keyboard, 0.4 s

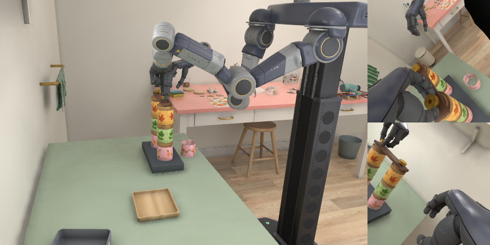R -37 298 1435, -33 90 -28, -69 -43 -58, 40, tips 15 19 124, 24 74 125, 6 74 125, -10 40 66, -22 39 59. L -56 270 1092, 0 100 0, 12 0 -99, 22, tips 16 -28 124, 24 -65 125, 6 -65 125, -10 -43 56, -22 -42 51. Base. Camera 1344, 1 32 95, 100 -3 0

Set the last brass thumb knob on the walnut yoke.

L> r1 s1 q15 z6 thumb 1 14 3 index 0 -7 1 middle 0 -8 2
